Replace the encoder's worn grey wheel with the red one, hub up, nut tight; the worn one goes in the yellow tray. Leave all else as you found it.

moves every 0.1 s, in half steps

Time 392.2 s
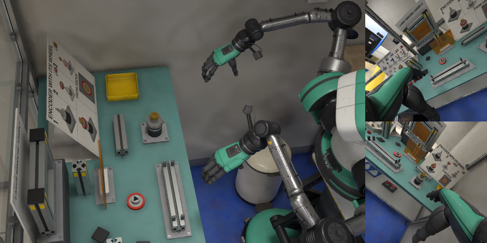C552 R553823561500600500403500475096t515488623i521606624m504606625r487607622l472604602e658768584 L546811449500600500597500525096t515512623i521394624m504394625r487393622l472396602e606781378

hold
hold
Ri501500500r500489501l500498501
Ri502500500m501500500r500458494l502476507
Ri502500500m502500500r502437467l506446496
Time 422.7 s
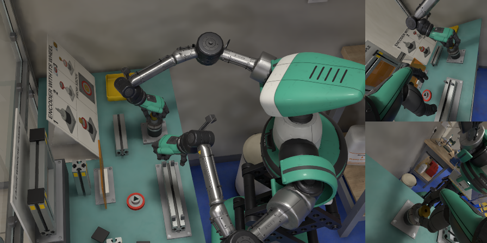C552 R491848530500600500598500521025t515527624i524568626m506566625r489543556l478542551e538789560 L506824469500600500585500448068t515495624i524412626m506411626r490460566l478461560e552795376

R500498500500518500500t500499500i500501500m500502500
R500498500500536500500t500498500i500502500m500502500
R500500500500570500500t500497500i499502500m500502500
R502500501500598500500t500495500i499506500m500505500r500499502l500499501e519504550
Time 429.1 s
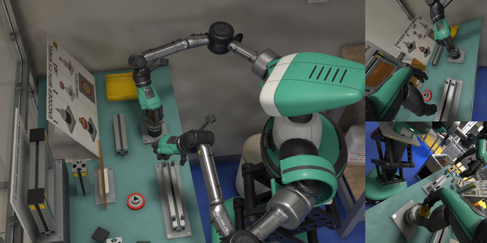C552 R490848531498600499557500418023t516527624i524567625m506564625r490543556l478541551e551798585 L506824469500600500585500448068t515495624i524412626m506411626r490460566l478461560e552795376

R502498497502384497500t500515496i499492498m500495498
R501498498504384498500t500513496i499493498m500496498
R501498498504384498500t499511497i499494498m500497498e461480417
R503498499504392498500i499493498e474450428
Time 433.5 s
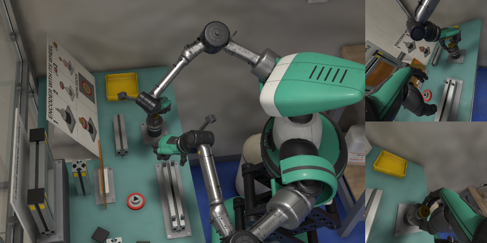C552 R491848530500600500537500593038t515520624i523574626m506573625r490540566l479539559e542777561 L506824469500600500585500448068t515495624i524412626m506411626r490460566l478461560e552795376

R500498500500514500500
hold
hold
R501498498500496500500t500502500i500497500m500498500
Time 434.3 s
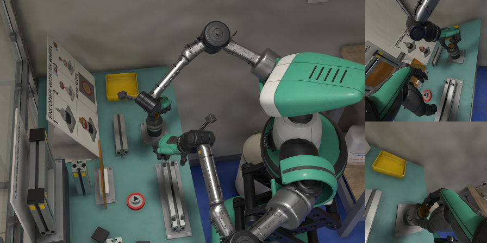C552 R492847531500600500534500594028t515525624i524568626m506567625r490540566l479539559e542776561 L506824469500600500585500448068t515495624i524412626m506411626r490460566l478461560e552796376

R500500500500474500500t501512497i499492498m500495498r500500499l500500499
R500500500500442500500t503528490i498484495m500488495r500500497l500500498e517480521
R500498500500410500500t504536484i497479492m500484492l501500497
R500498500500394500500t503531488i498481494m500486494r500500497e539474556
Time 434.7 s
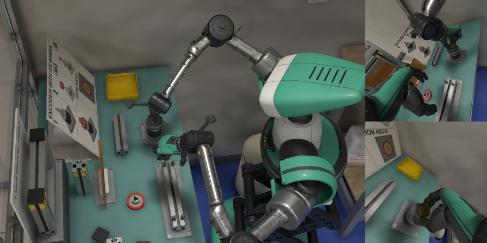C552 R492847531500600500485500599023t516529624i523568626m506565624r491540563l479539557e545773566 L506824469500600500585500448068t515495624i524412626m506411626r490460566l478461560e552796376

R499498502500392500500t502529489i498480494r500500497l501501497
R498498499500392500500t502526491i498483495m499488496e550490571
R499498497500392500500t502520494i498487497m499491497r499500497l500500498
R499498497500390500500t503514496i498490497m500494498r499500497l500500498e563534592
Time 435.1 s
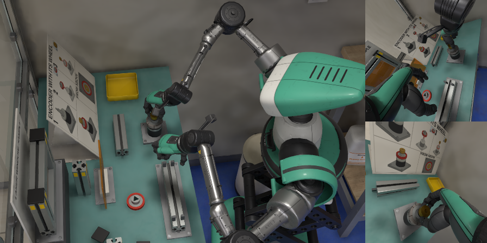C552 R491847531500600500419500559023t514528624i525567626m506566625r490540560l479539554e555771581 L506824469500600500585500448068t515495624i524412626m506411626r490460566l478461560e552795376

R499498497500390500500t503510498i498492498m500495499l500500498
R501498496498390499500t503507498i498493498m500497499r500501498l500501498
R501498496498392499500t503505499i499494499e560552564
R501500496499402502500t503505499m501498499r500502499l500501499
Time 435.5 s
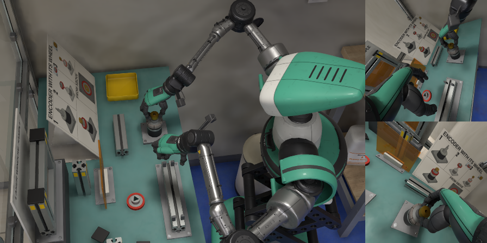C552 R491847531500600501401501484025t514526624i524567626m505566625r490541557l479540552e568781597 L506824470500600500585500448068t515495624i524412626m506411626r490460566l478461560e552795376

R502500497499410502500t503508498i499493498m501495498l500501500
R502500497498414499500t503514497i499492498m500493498
R502500497498416499500r500501499l500501500
R501498496498416499500t503517496i499491498m500492497l500501499e486542500 Le500498500
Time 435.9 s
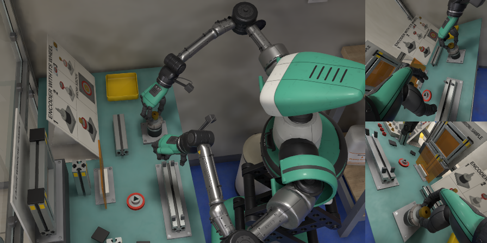C552 R491847531500600501429500429024t515526624i524565626m505565625r490543557l478542552e572787601 L506824469500600500585500448068t515495624i524412626m506411626r490460566l478461560e552795376

R502498497498410499500t502516496i499493498e470556491
R501500498498400499500t502513496i499495498m501495498
R502500497500394500500t501510498i499496499m500497499
R502498497500392500500t501509498m500497499
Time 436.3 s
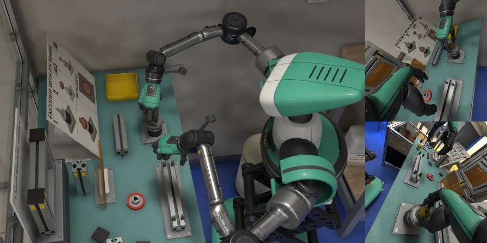C552 R491847531499600500494500400025t516525624i524565625m506565625r490543556l478542551e563796597 L506824469500600500585500448068t515495624i524412626m506411626r490460566l478461560e552795376

R502498497501390498500t501512497i499495499m500496498e426506434
R499500497501388498500t501515496i499494498m500495498
R499500497501390498500e428494414
R501498498503390499500
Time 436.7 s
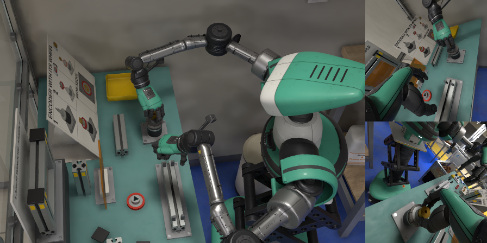C552 R491847531500600499567499426024t517526624i523565625m506565625r490543556l478542551e548797582 L506824469500600500585500448068t515495624i524412626m506411626r490460566l478461560e552795376

R499498497503390499500t499518495i499492498m500494498e447490412
R499498497503390499500t499520494i499491497
R499498497504390501500m500493497e469468425
R499498497504390501500t499518495e482444434
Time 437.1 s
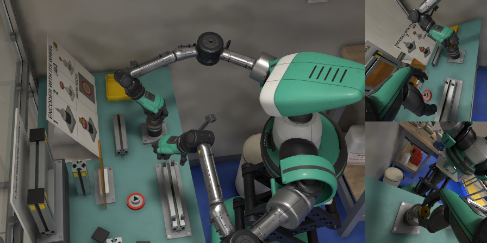C552 R491847531500600499600500496024t517527624i524566625m506565625r490543556l478542551e539794565 L506824469500600500585500448068t515495624i524412626m506411626r490460566l478461560e552795376

R501498498504416501500t498519494e491444453
R500498500503452499500t499520494i498488497m500492497
R500494500503478499500t499521494m500491497
R500492500
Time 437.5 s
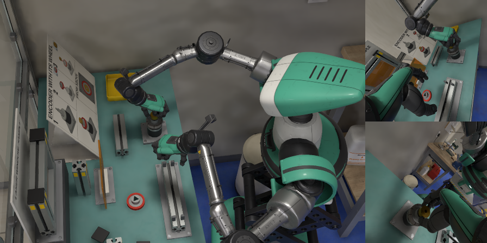C552 R491847531501600499596499529023t517527624i524566626m506565625r490543556l478542551e538787559 L506824469500600500585500448068t515495624i524412626m506411626r490460566l478461560e552795376

R500490500t499520494i498489497m500492497
R501494498t498517495i498490497m500492497
Rt498514496i498491498m500494498
Rt498512497i498492498
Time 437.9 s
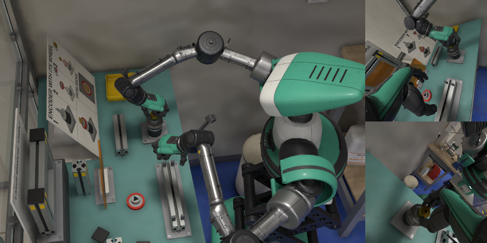C552 R491846531501600499596499529024t516527624i524566626m506566625r490543556l478542551e538786559 L506824469500600500585500448068t515495624i524412626m506411626r490460566l478461560e552795376

R500496500t498511497i499493498m500495498
R500486500502502501500t498510497e502482494 L492506494
R500474500502504501500m500496498e506468492 L479518488500502500500
R499464504503514502500m500495498e507472497 L462534478500504500500
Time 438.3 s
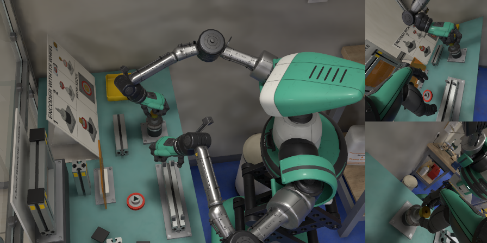C552 R491843530501600499596500527024t513526624i524565625m506566625r490543556l478542551e538783558 L503827468500600500585500447068t515495624i524412626m506411626r490460566l478461560e552796375

R499468516503528502500t501512497e508478510 L445548471500504500500
R498476542502544501500t503515496i498493498m500493497e514486529 L430554468500504500500
R497490571500556500500t503519495i498491498m500491497e517500549 L424562466500506500500
R496506590500566500500t503521494i498489497m500490496e521516561 L422564465502506501500
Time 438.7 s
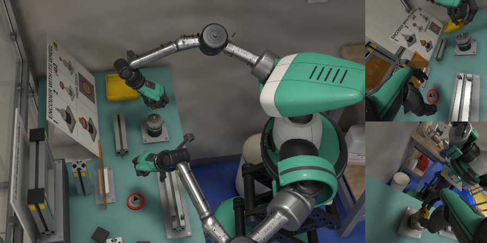C552 R490839541500600500600500493024t514527624i524566625m506566625r490543556l478542551e541781563 L488839460500600500583499444068t515495624i524412626m506412626r490460566l478461560e553801375

R495522594500576500500t503523493i498488497m500489496e523520565 L425568465502506501500
R496544587500580500500t503521493 L434570469502506501500
R496564575499580502500t503519494i498490497m500490496 L449576475
R499580568499580502500t503518495m500492497 L470570484499502502500
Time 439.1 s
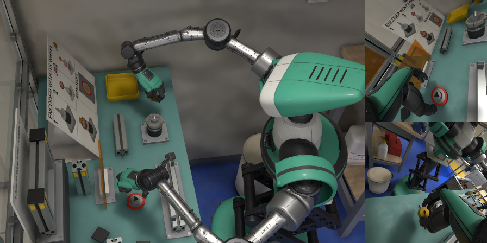C552 R489848556500600500584500445023t514527624i524566626m506566625r490543556l478542551e546787577 L476852455501600500581500441068t515495624i524412626m506412626r490460566l478461560e552807376

R498586562500578500500t502516495i499491497e537556562 L487554494
R498580552500570500500t502515496i499492498m500493498e538554553 L497534501
R500568539499560502500e535538544 L500520500
R500556522499548502500e533524533 L500510500
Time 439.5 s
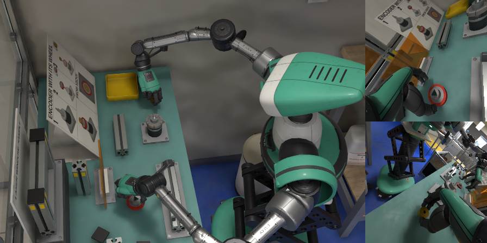C552 R489867568501600500541500409024t515527624i524566626m506566625r490543556l478542551e554797588 L474861454500600500581500441068t515495624i524412626m506412626r490460566l478461560e552810377

R500546510499538502500t502514497e528524527
R501534503501526503500t502513497i498492498e520522521
R500520500501514503500i498493498m500494498
R500514500500506500500t502512497m500495498
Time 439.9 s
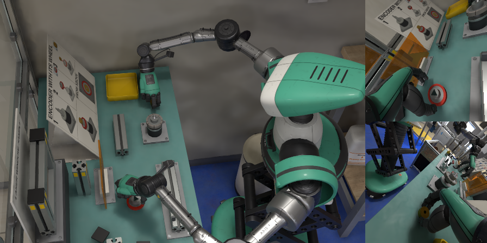C552 R489872569499600500525500403024t515526624i524565626m506565625r490543556l478542551e558801593 L475861454500600500581500441068t515495624i524412626m506412626r490460566l478461560e552811377

Rt502513497 L500500500
Rt502515496i499493498m500494498
Rt503519495i499491498m500493498
Rt503521494i498489497m500492497
Rt503522493m500491497
Rt503521494m500492497
L496500502
Rt503520494
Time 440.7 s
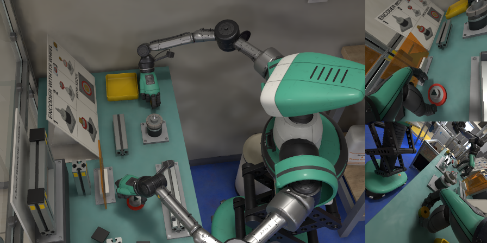C552 R489872569500600499524499403023t515527624i524565625m506565624r490543556l478542551e558801593 L475861454500600500581500441068t515495624i524412626m506412626r490460566l478461560e552811377

R500510500
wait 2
R500504500t502513497i499494499m500495499 L503508502t500495500i500503500m500504500
R500498500t500503500i500498500m500499500 L506516502t500490500i500509500m500509500
R500482500502502501500t500499500i500501500m500501500 L506526502t500487500i500511500m500512500
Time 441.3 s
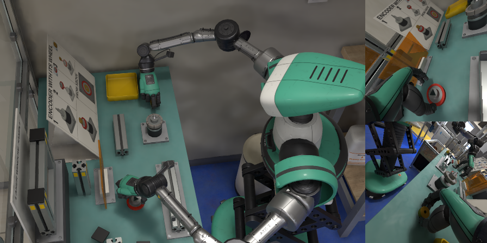C552 R489872569500600499524499403025t515526624i524566626m506566625r490543556l478542551e558801593 L475863454500600500581500441059t515490624i524415626m506416626r490460566l478461560e552811377

R501466498502508501500t500499500i500501500 L506528502t500489500i500511500m500512500
R502448487500522500500t500499499i500502499m500502499 L506524502t500490500i500512500m500513500
R503438471500538500500t500498500i500502500m500502500 L504516501t500491500i500512500m500508500
R504424456500556500500t500494500i500508500m500507500r500499502l500499501e554464535 L503510499t500492500i500506500m500506500
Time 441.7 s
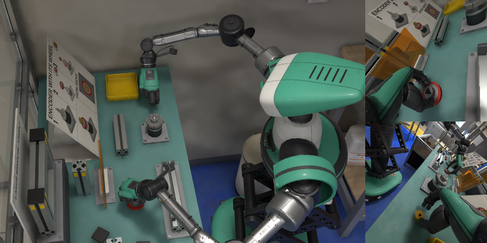C552 R489862566500600500508500400029t515524624i524568625m506568624r490543556l478542551e564797597 L476868455500600500581500441031t515477624i524431626m506431626r490460566l478461560e552813377

R504414445500568500500t500488500i500513500m500512501r500498504l501498505 L501506498t500497500i500504500m500503500
R505412437500574500500t500484500i500516500m500516501r500499503l500499503 Lt500500499
R505418430497576501500t501487500i500513500m500514500r500499506l501499505 L500500500t501488497i499508498m500506497r500499498l500500499
R504438420497576501500m500509500l501499504 L500488500t502477493i498513496m500512495r500500497l501500497
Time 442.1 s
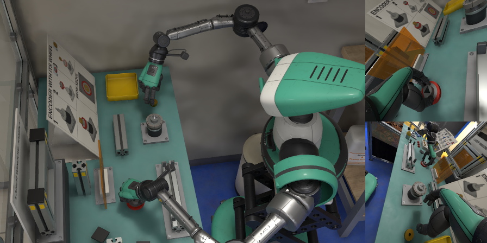C552 R490845553500600501457501410061t515508624i524585626m506584625r490541561l478540555e576791603 L476868455500600500581500441024t515474624i524434626m506434625r490460566l478461560e552813377

R506458414498572499500r500499505e516470501 L500474500t502473491i498514495m500513494r500500497
R506478411500568500500t500499500r500500502l500500502e497462491 L505456503t502476492m500511496r500500497l501499497e501482496
R505492416499562502500r500500502l500500501e483460483 L514446512500498500500t502477493i498513496r500500497e498476496
R505510437497552501500 L525432520500496500500t502480494i499511497m500510497r500500497l501500498e497470498
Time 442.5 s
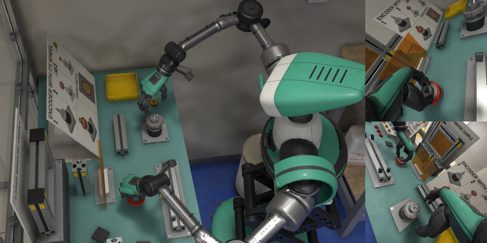C552 R491839537500600501423501437067t515505624i524588626m506588625r490540565l479539559e576783602 L477862455500600500581500441022t515472624i524435625m506435625r490460562l479460556e552810376

R504526466498542499500 L534426528500496500500t501483495i499510497m500508497r500500497l500500498
R502524487500528500500e488506496 L536428530500496500500t501488497i499507498m500506498l500500498
R501518496500516500500e491512499 L534440528500496500500t501492498i499505499m499504499r500499497l500500498
R500508500499508502500e497508501 L536452530t501494499i499504499m499503499l500499498
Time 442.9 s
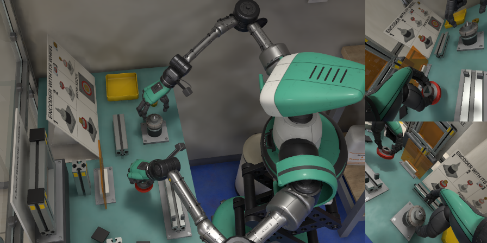C552 R491843530500600500409500459068t515505624i524588626m506588625r490540566l479539559e573783600 L484848461500600500583500444023t515473624i524435625m507435625r490460559l479460554e552805376

R500504500e502508504 L542460534500498500500t501495499i499503499m500502499
Re502500501 L547460538500496500500t500496499r499498500l500499500
L549462541r499499501l500500501
L543466537498498499500t501492498i499504499m500503499
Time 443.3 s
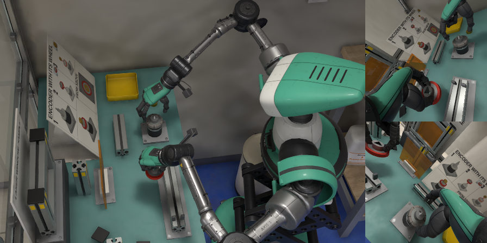C552 R491844530499600500408499461068t515505624i524588626m506588625r490540566l479539559e573783600 L494838469499600500584501446024t515474624i524435625m506435625r490458558l478459553e550801378

L531474526498498499500t501487497i499506498m500505498
L519484515t502483496i499509498m500507498r500499499l500499499
L511490508t502482495m499508497r500499498
L507496505l500499498
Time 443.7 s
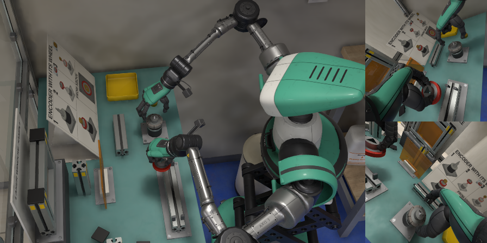C552 R491844530499600500408499461068t515505624i524588626m506588625r490540566l479539559e573783600 L499834473500600499585500447022t516473624i524435626m506435625r490457557l478458552e548800380

Lt501487497i499508498m500506498
Lt501490497i499507498m500505498
Lt501492498i499506498m500504498
Lt501494499i499505499m500503499
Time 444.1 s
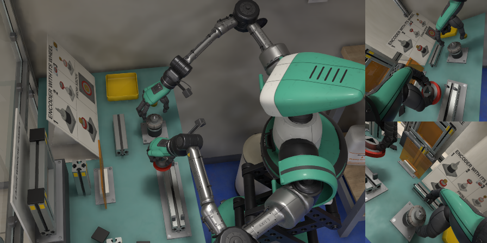C552 R491844530499600500408499461068t515505624i524588626m506588625r490540566l479539559e573783600 L499834473500600499585500447023t515474624i524436625m506435625r490457556l478458551e548800380

Lt501492498
Lt501488498i499506499m500504499
L503498499t501489498
Lt501491498i499505498m500504499
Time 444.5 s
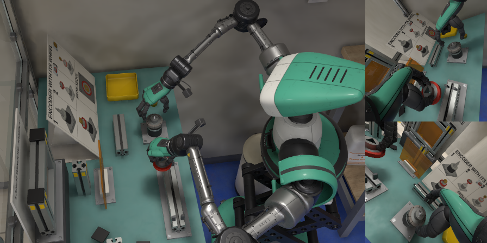C552 R491844530499600500408499461068t515505624i524588626m506588625r490540566l479539559e573783600 L499834473500600500585500447023t516473624i524435626m506435625r490457556l478458551e548800380

Lt500494498m500503499
Lt500495499i499504499m500502499l501501501
Li499503499r500500501l501501502
R502504501t500505500i500497500m500496500 Lt501491498i499505499m500503499r500501502
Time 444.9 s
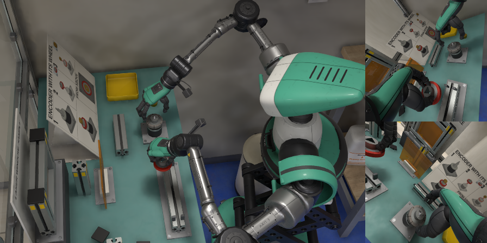C552 R491844530499600500408499461068t515505624i524588626m506588625r490540566l479539559e573783600 L499834473500600500585500447024t515474624i524435626m506435625r490457556l478459552e548800380

R501512503t500511500i500491500m500490500 Lt501488497i499506498m500504498r500500501
R499522504t500513500i500489500m500488500 Lm500504499r500499499l500499499
R498528506t500511500i500489500m500488500 Lm500505499r500499498
R499530504t500510500i500488500m500488500 Lt501487497i499508498m500506498
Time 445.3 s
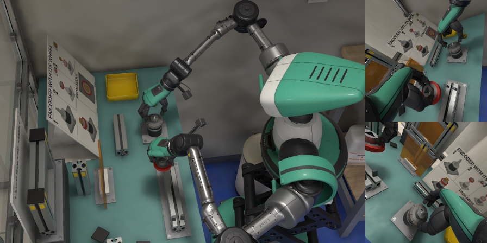C552 R491848531500600500408500461043t515518624i524577626m506576625r490540566l479539559e572784600 L499834473500600500585500447023t515473624i524435625m506435626r490457557l478458552e548800380

R501526503t500509500i500489500m500493500 Ll500500499
R500518500t500507500i500494500m500495500 Lt501488497i499507498m500505498
R501510498t500503500i500496500m500497500 Lt501489498
Rt500504500i500499500 Lt501490498i499506499m500504499
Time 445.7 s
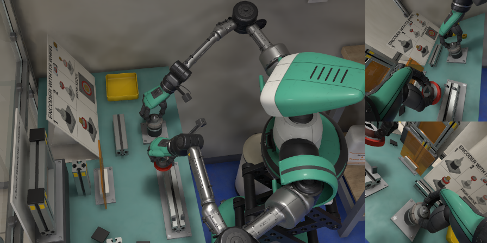C552 R491851532499600500408499461028t515524625i524568626m506567625r490540566l479539559e572786600 L500834473500600500585500447023t515474624i524436625m506435625r490457556l478458551e548800380

R500512500t502516496i499490497m500493497r500500499 Lt501491498
R500506500t504534487i497481493m500485493r500500497l500500498 Lt501492498i499505499m500503499
R500494500t505539482i497478492m499483492l501500497 Lt501494499i499504499m500502499l501500501
R500474500t504530488i497482494m499488495r500500497 Lt501495499r500501501l501501502
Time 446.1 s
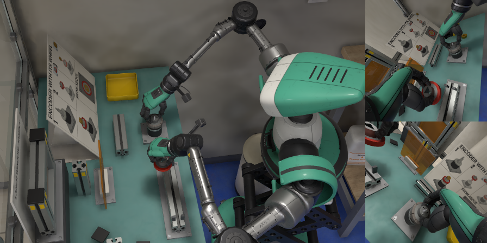C552 R491851532500600500408500461021t514529624i524566625m506564624r490540564l479539557e572786600 L499834473500600499585500447024t515474624i524435626m506435626r490457556l478458551e548800380

R500454500500500500500t503524492i497484496m500489496r500500497l501501498 Lt501496499i500503499m500501499r500501503
R502444501t503516495i497488497m501494498r500500497l500500498 L501498498502498501500t501497499r500501503l501501503
R498442503t502511497i498490497m501496499r500500497l500500498 Lm500501500r500501503
R490450515t501506499i498492498m500498500r500500497l500500498 L500500500500500500500t501492499i499504499m500503500
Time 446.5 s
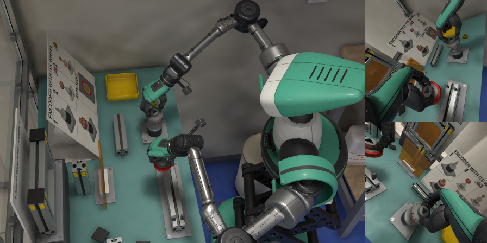C552 R491841532500600500408500461021t515528624i524567626m506563624r490540560l479540555e573784601 L499834473500600500585500447025t516475624i524436626m506435625r490459560l479460554e548800380

R475466539t501505499i499493498m500499500l500501498e507490500 Lt501487498i499506499m500505499r499500500
R461484563t501505499r500501498l500501498 Lt501484496i499508498m500506498r500499498l500500498
R450498579t501504499i499495499m500501500 Lt501489497i499507498m500505498r500499497
R443510589t501503499r499502500 Lt501492498i499506498m499504498
